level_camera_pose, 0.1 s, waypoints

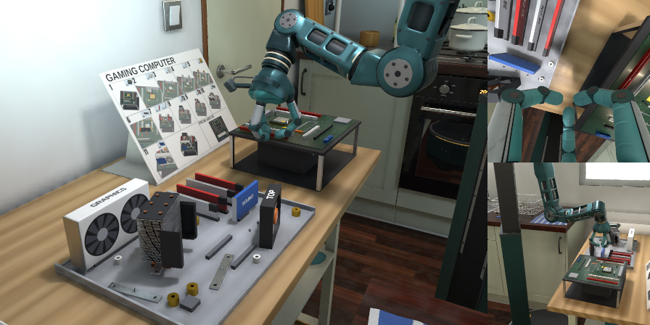R 60 347 912, 0 100 3, 62 -2 78, 18, tips 0 -19 136, 15 8 135, -15 8 136. Base. Camera 488, 0 41 91, 100 0 0
R515587478500600503562498578018t500500500i500500500m500500500 B500500500

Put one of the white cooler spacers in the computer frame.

R516603459500600501564499577020i501501501m498501501
